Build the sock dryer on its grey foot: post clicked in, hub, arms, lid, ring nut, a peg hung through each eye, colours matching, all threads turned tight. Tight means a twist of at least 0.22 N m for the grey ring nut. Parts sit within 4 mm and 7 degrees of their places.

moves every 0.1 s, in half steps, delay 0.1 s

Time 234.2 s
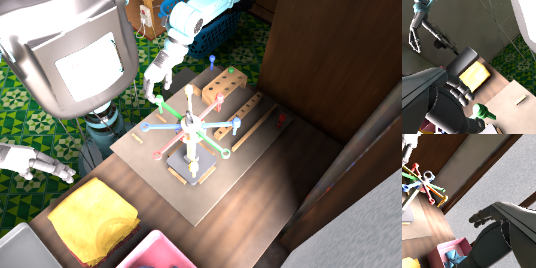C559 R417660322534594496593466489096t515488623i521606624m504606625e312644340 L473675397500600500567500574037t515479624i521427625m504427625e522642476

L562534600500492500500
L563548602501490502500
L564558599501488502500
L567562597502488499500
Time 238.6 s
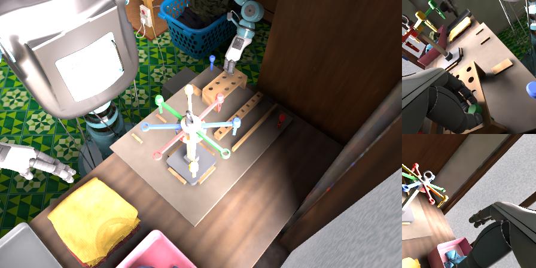C559 R418660322534594496593466489096t515488623i521606624m504606625e312644340 L532722463500600500545500589014t515470624i522439625m503442625e504644531

L500436500
Re501500502 L500430500e485492517
L496428498
L481422489498498501500
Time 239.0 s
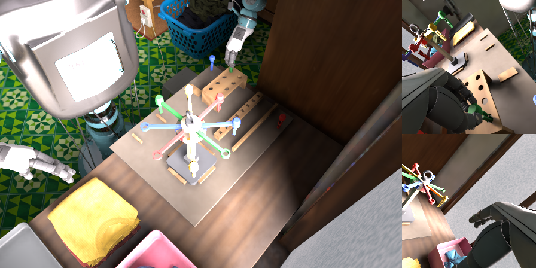C559 R417660322534594496593466489096t515488623i521606624m504606625e312644340 L532710463500600500545500589014t515469624i521438625m503442625e502642534

L461414473498494501500
L445410453500490500500
L438410436500488500500
L447410417500486500500
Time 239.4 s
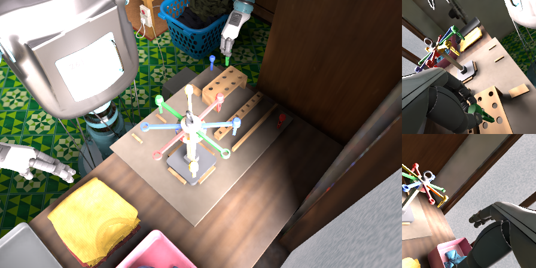C559 R417660322534594496593466489096t515488623i521606624m504606625e312644340 L524692457500600500542500591014t515469624i521438625m503442625e499640537

L461412406499484503500
L477418397499482503500
L491424389498482501500e569504406
L501432382498484501500e564496387
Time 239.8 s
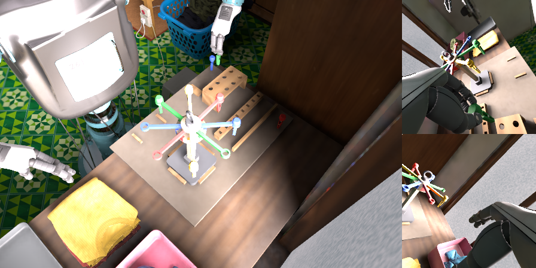C559 R417660322534594496593466489096t515488623i521606624m504606625e312644340 L516673438500600500532500595014t515469624i521438625m503442625e508642527

L507438380500488500500
L511450375500492500500
L513456371498494501500
L512466370
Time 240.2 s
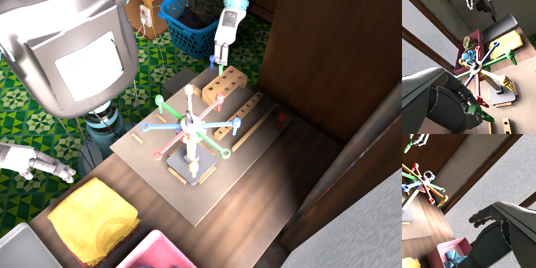C559 R417660322534594496593466489096t515488623i521606624m504606625e312644340 L517660413500600500523500597014t515469624i521438625m503442625e520640501

L509474369
L507484366e491474371
L506490364
L503496364
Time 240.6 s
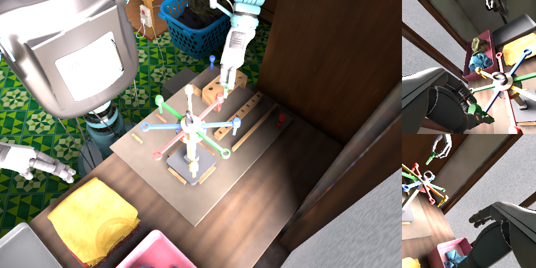C559 R417660322534594496593466489096t515488623i521606624m504606625e312644340 L519654385499600500522500598014t515469624i521438625m503442625e522636472

L499504369
L496510385
L493514406
L496518440t501480493i499513495m501506498
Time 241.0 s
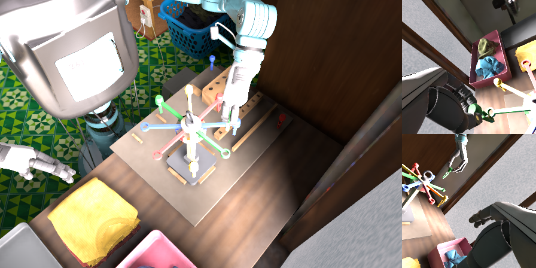C559 R417660322534594496593466489096t515488623i521606624m504606625e312644340 L519654358499600500522500598014t515469624i521438625m503442625e512632445

L499518469
L503512491
L503506498499500498500
hold
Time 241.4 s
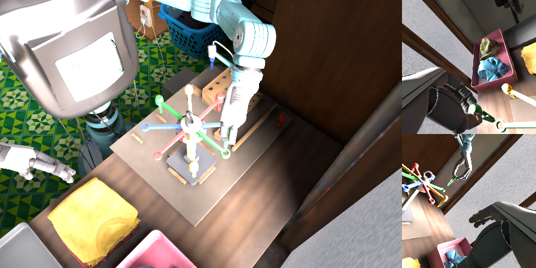C559 R417660322534594496593466489096t515488623i521606624m504606625e312644340 L518657349499600500522500598014t515469624i520438625m504441625e507631437

hold
L502510503496500498500
L504520507493500497500
L504534507
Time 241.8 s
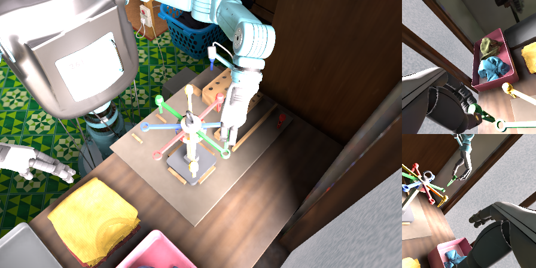C559 R417660322534594496593466489096t515488623i521606624m504606625e312644340 L518658349501600499522501598014t515469624i520438625m504441625e508632438

L501540502
L499542498
L500536500
L501536502e507510510
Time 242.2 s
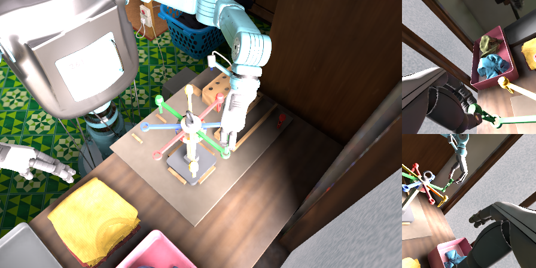C559 R417660322534594496593466489096t515488623i521606624m504606625e312644340 L519666350501600497522503598014t515469624i520438625m504441625e510638441

L500534500e504512507
L500530500
L500528500
L500524500
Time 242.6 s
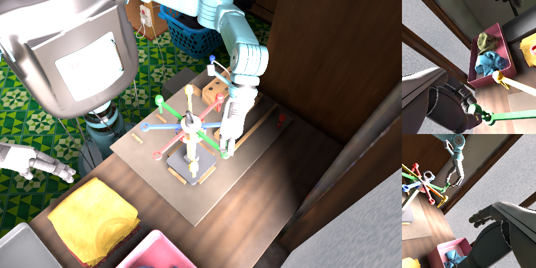C559 R417660322534594496593466489096t515488623i521606624m504606625e312644340 L519673350501600497522503598014t515469624i520438625m504441625e511641442

L500524500
L500522500
L502526499
L502528499t500481494
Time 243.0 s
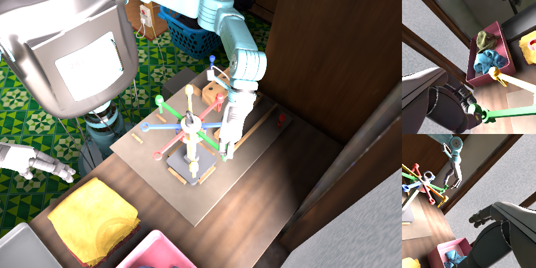C559 R417659322534594496593466489096t515488623i521606624m504606625e312644340 L519677350501600496522503598014t515469624i520438625m504441625e512644443

L500528500
L500526500
L502524499
L502522499
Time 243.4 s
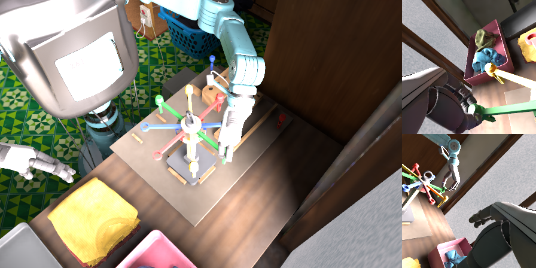C559 R417660322534594496593466489096t515488623i521606624m504606625e312644340 L519681350501600496522503598014t514469624i520439625m504441625e512646443

L502516499
hold
hold
L504508502
L505502504
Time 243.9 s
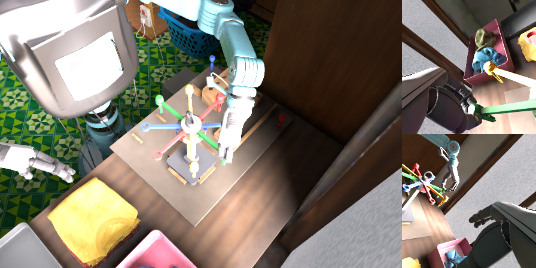C559 R417659322534594496593466489096t515488623i521606624m504606625e312644340 L519682350501600496522504598014t514469624i520439625m504442625e512647443

L507502507
L510504508
hold
L504504502
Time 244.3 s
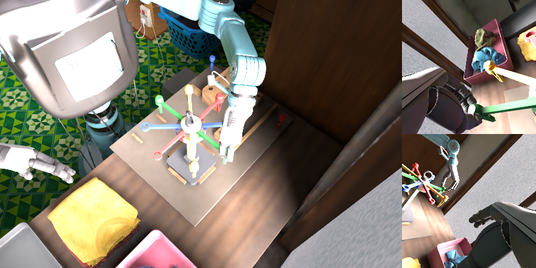C559 R417660322534594496593466489096t515488623i521606624m504606625e312644340 L519682351501600496522503598014t515469624i520439625m504442625e513646444

L502504499
L499504496t501485496i500510497m501505498
Lt500495499i500503499m500502499
Lt500501500i500499500m500499500
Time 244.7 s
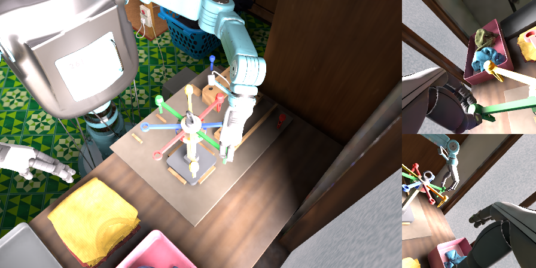C559 R417659322534594496593466489096t515488623i521606624m504606625e312644340 L519682351501600496522503598015t515470624i521439625m504441625e512646444

Li500498500m500498500
Lt500501500i500498500m500498500
Lt500502500i500498500m500497500
Lt500505500i499494500m500493500
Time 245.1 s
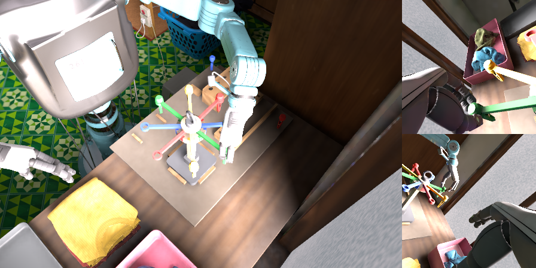C559 R417660322534594496593466489096t515488623i521606624m504606625e312644340 L520682350501600497522503598019t515472625i521436625m504439625e512647444

Lt500506500i500494500m500491500
Lt500503500i500497500
Li501499500
L500498500
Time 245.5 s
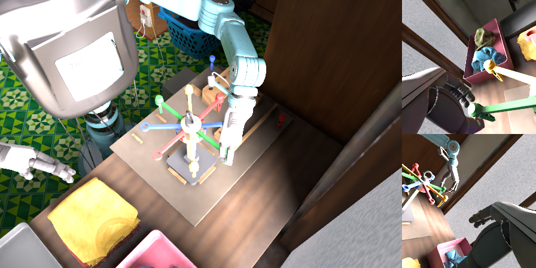C559 R417660322534594496593466489096t515488623i521606624m504606625e312644340 L519682350501600497522503598031t515477625i521431625m504430625e512647444

L500488500
L501474502t501502500i500497500m500498500
L510462508m500497500
L525460519500498500500
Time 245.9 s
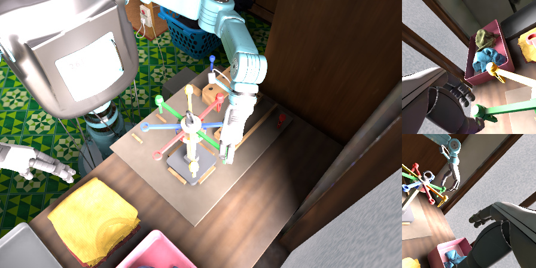C559 R417660322534594496593466489096t515488623i521606624m504606625e312644340 L520679351501600497522503598034t515478625i521429625m504429625e512645443

L549478537500492500500t500501500e517486529
L568504555500486500500e527496552
L580528569501476502500
L584544576501466502500
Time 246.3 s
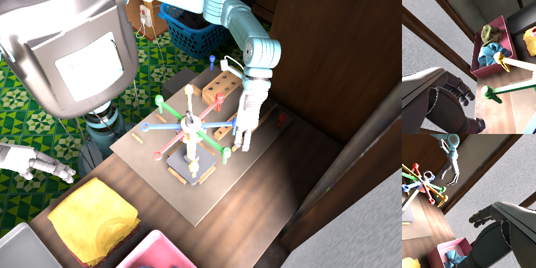C559 R417660322534594496593466489096t515488623i521606624m504606625e312644340 L531676360501600497514503599036t515479625i521428625m504427625e516643450

L584554576503456501500
L582558575503452501500
L577562576501448502500
L575566577500446500500
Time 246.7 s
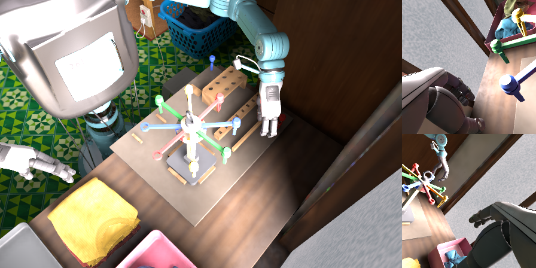C559 R417660322534594496593466489096t515488623i521606624m504606625e312644340 L548687376501600499482502598036t515479625i521428625m504427625e521648466

L573566577500446500500e506514563
L571566578501448502500
L569566579501452502500
L567566578501456502500
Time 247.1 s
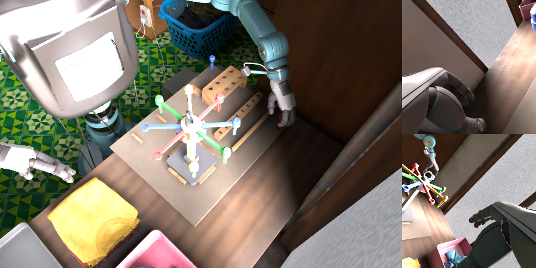C559 R417660322534594496593466489096t515488623i521606624m504606625e312644340 L564701393500600499446501584037t515479625i521428625m504427625e522652479

L557560570500464500500
L544550559502474499500
L531536542502484499500
L517524525500492500500
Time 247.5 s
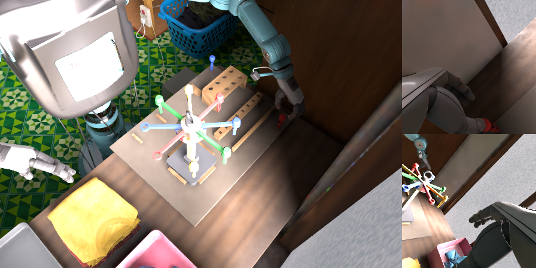C559 R417660322534594496593466489096t515488623i521606624m504606625e312644340 L575713407500600500427500569037t515479625i521428625m504427625e521656486

L508514512
hold
hold
hold
L499510498
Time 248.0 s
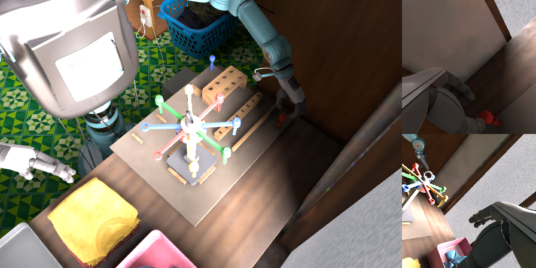C559 R417660322534594496593466489096t515488623i521606624m504606625e312644340 L576716409500600500426500567037t515479625i521428625m504427625e521657487

L499522498
L499534498503500501500
L499538498
L499534498
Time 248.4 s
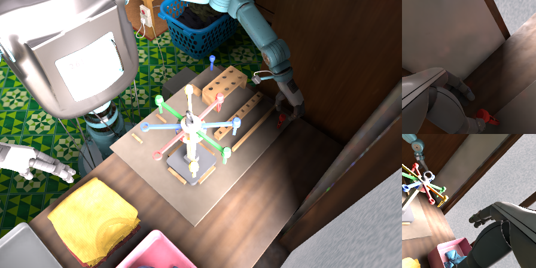C559 R417660322534594496593466489096t515488623i521606624m504606625e312644340 L576720409500600500426500567037t515479625i521428625m504427625e521659486

L500524500t500497500i500502500m500503500
L501510502t500494500i500504500m500505500
Li500504500m500505500
Lt500495500i500504500m500505500
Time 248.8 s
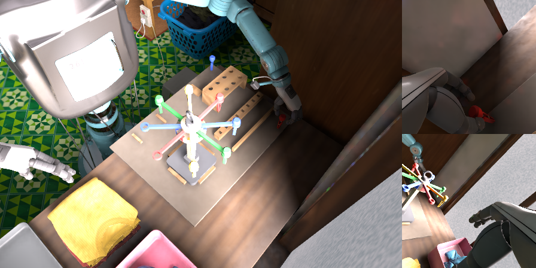C559 R417660322534594496593466489096t515488623i521606624m504606625e312644340 L576725409500600501426499567032t515476625i521429625m504430625e520661485

Lt500495500i500504500m500505500
Lt500496500i500504500m500505500
Lt500496500i500504500m500505500
Lt500495500i500504500m500505500
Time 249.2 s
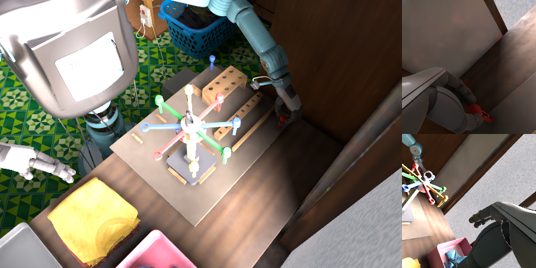C559 R417660322534594496593466489096t515488623i521606624m504606625e312644340 L576725409500600501426499567020t516470625i521435625m504436625e520661485

Lt499500500i500504500m501500500
L500502500t500496499i500501500m501502499
Lt501488496i500505498m500504498
Lt502480493i499509496m500507497
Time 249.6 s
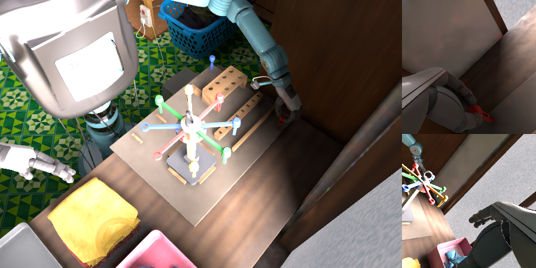C559 R417660322534594496593466489096t515488623i521606624m504606625e312644340 L576725409500600501426500567018t515470625i521437626m504437626e520661485

Lt502480493i499511496m500508497
hold
L500498500t501485495i499509497m501507497
L500484500t500488496i500507498m501506498
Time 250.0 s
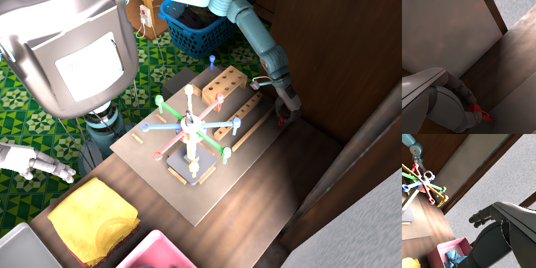C559 R417660322534594496593466489096t515488623i521606624m504606625e312644340 L576725409500600501426499567014t516467624i521437625m504438625e520661485

L499466498e504480507
L491436494t500487496e505468511
L481410489e506462513
L467388479e505458511
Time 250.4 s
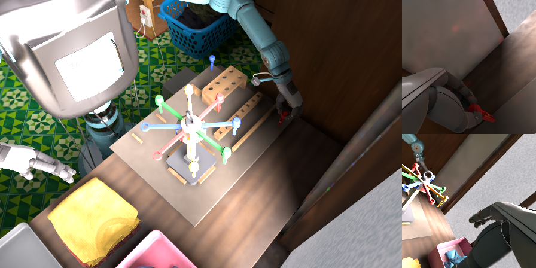C559 R417660322534594496593466489096t515488623i521606624m504606625e312644340 L575718409500600501426500567015t516468624i522437625m504438626e521657487

L454382471e506458501
L442382464t500485495i499509497m500507497e504458492
L433388461t501483495i499510497m500508497
L424394455t501481494i499511497
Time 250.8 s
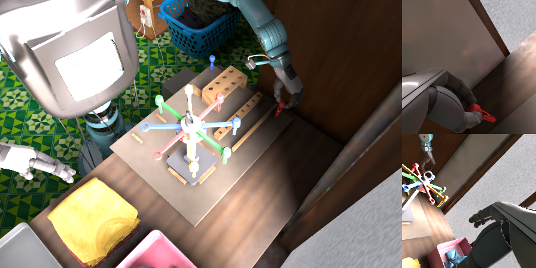C559 R417660322534594496593466489096t515488623i521606624m504606625e312644340 L566694403500600501426500567015t516467624i522438625m504438626e522649487

L419402451
L414410447
L407418444t500485495i499509497e497460445
L401428441t500487496i499508497m501507497e492458438
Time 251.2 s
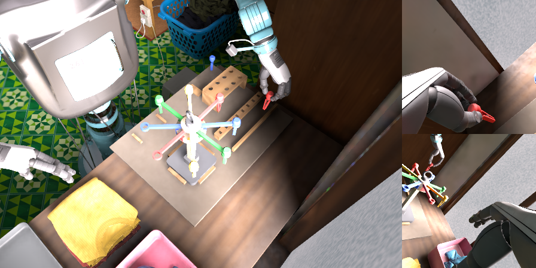C559 R417660322534594496593466489096t515488623i521606624m504606625e312644340 L549673393500600501426500567014t516467624i521438625m504438626e523641480

L396436437t500485495i499509497e487458430
L392444435498500501500t501483494i499510497m501508497
L389454435t501481493i499511496
L386462434
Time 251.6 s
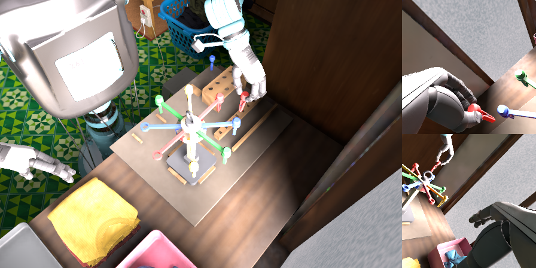C559 R417660322534594496593466489096t515488623i521606624m504606625e312644340 L527659379500600500426500567015t516467624i521438625m504438626e520633465

L385470432
L385476432e450466411
L382482432
L382492432
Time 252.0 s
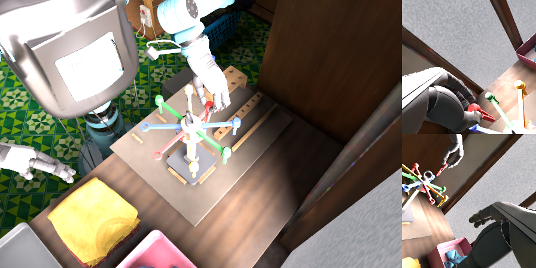C559 R417660322534594496593466489096t515488623i521606624m504606625e312644340 L503652365500600500426500567014t516467624i521438625m504438626e512626446

L383502433
L399516442
L421526454
L453532473e472510473
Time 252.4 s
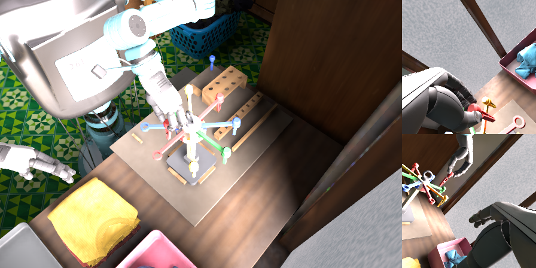C559 R417660322534594496593466489096t515488623i521606624m504606625e312644340 L479652351500600500426500567014t516467624i521438625m504438626e497624429

L482532491e491506489
L496520498t499488496i500507498m500507497e503508501
L500506500
hold
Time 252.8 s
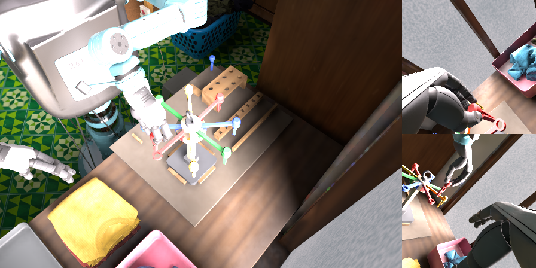C559 R417659322534594496593466489096t515488623i521606624m504606625e312643340 L473657347500600500426500567015t516467624i521438625m504438626e493625425

Lt500487496
L501502502
L498510504499502496500
L495520503499502491500
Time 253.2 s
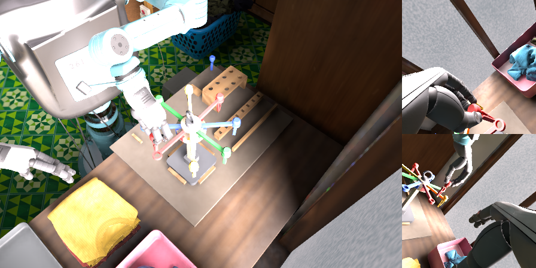C559 R417660322534594496593466489096t515488623i521606624m504606625e312644340 L473658348500600500426500567015t516468624i521438625m504438625e494626425

L497530502500500493500
L498534501
L500536500
L500536500
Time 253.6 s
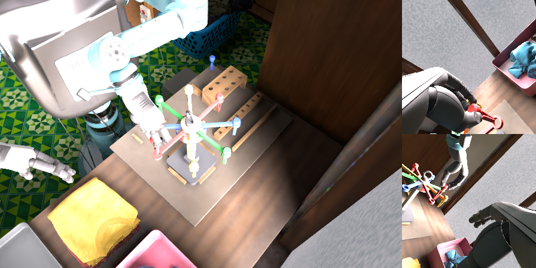C559 R417660322534594496593466489096t515488623i521606624m504606625e312644340 L473664348504600500426503568015t516468624i521438625m504438625e494628424

L500536500
L500534500
L500530500
L500526500
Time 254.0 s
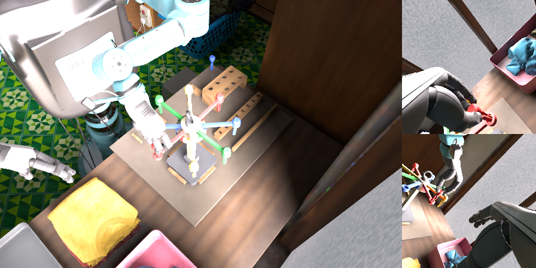C559 R417660322534594496593466489096t515488623i521606624m504606625e312644340 L473671348504600500426503568015t516468624i521438625m504438625e495633424

L500524500
L500522500
L501526502t500486496i499508498e504508502
L503528501t501484495i499509497e504508502
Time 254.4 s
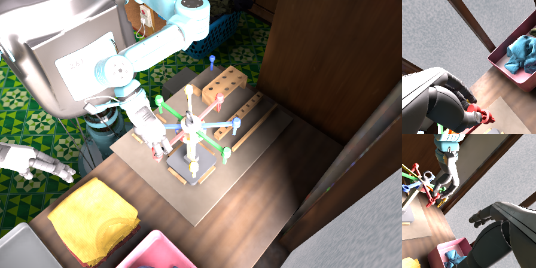C559 R417659322534594496593466489096t515488623i521606624m504606625e312644340 L472675348504600499426504568015t516468624i521438625m504438625e496635424

L503528501t501483494i499510497m501508497e503510501
L503526501t501482494
L503526501
L503526501
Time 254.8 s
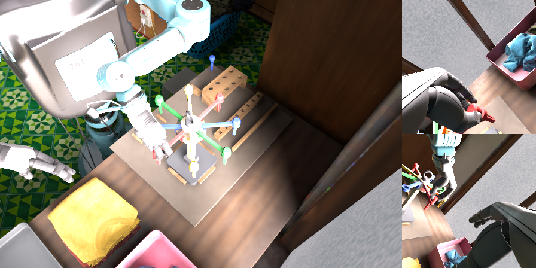C559 R417660322534594496593466489096t515488623i521606624m504606625e312644340 L472680348504600499426504568014t516467624i521438625m504438625e496637424

L503522501
L503516501
hold
L503516501
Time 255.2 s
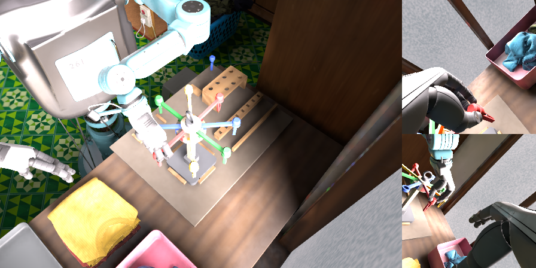C559 R417659322534594496593466489096t515488623i521606624m504606625e312644340 L472682348505600499426504568014t516467624i521438625m504438625e496638424

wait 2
L501508502t500491497i500505498m500504498
L501500502t499500500i500501500m500501500
L502490499t500501500i500499500m500499500
L502476503
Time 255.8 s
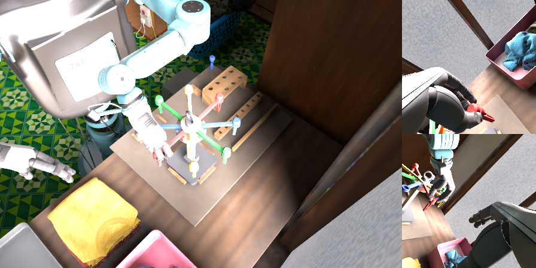C559 R417660322534594496593466489096t515488623i521606624m504606625e312644340 L473682348504600500426504568016t516469624i521438625m504438625e496638424

L504456521500508500500t500500499i500499500m500499500
L510444544500516500500t500503500i500497500m500496500
L520446573500526500500t499509500i500490500m500491500e559470567
L528454599500534500500t499509500i500492500m500491500
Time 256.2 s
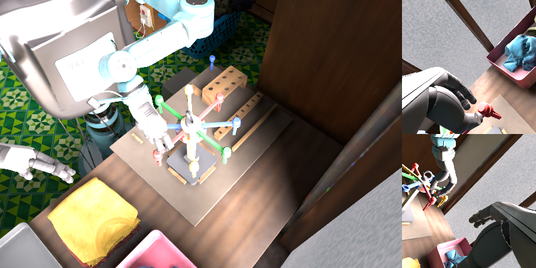C559 R417659322534594496593466489096t515488623i521606624m504606625e312644340 L474674352504600499430503572019t516470624i521436625m504436625e500634428

L534468616501542502500
L538480621501548502500t500503500i500498500
L541494622503554501500
L541504622503560501500
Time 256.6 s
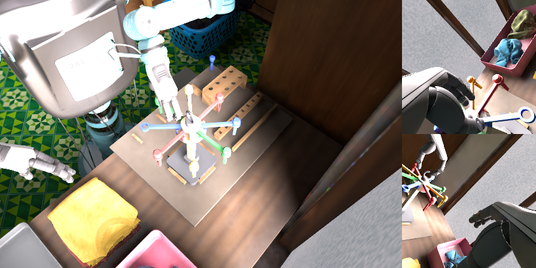C559 R417660322534594496593466489096t515488623i521606624m504606625e312644340 L480666375504600498454504589036t515479624i521428625m504427625e516633452

L542514624504562502500
L543522623504564502500
L543530618504566502500
L543534615503568501500
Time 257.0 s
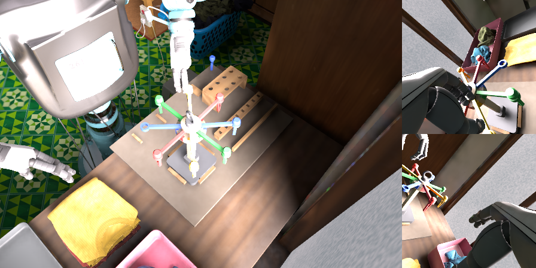C559 R417660322534594496593466489096t515488623i521606624m504606625e312644340 L489669401503600498497502600037t515479624i521427625m504427625e522640487

L543540615503568501500
L542548614501568502500
L542554609502566503500
L542558609503564501500
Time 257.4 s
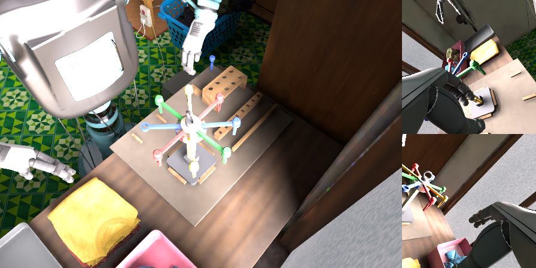C559 R417660322534594496593466489096t515488623i521606624m504606625e312644340 L497677426502600498544501590037t515479624i521427625m504427625e514644517

L541562608503560501500
L539566606503558501500
L536570604503554501500
L534572602503548501500
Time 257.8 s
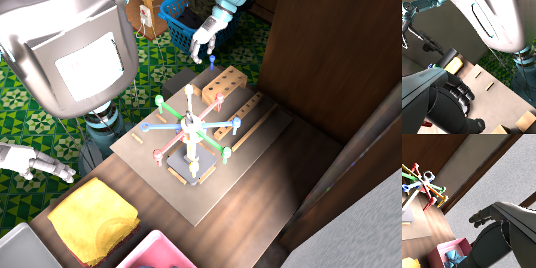C559 R417660322534594496593466489096t515488623i521606624m504606625e312644340 L505689448500600498578501562037t515479624i521427625m504427625e506642529

L532576602504542499500
L531576600503536498500e484498520
L526572589502522499500e483502521
L520562573502510499500e484498516
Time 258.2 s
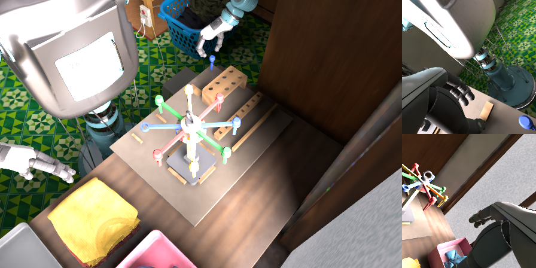C559 R417660322534594496593466489096t515488623i521606624m504606625e312644340 L511705470500600499594500535037t515479624i521427625m504427625e502641534

L513546552
L507530532
L502514513
L501504504500500500500
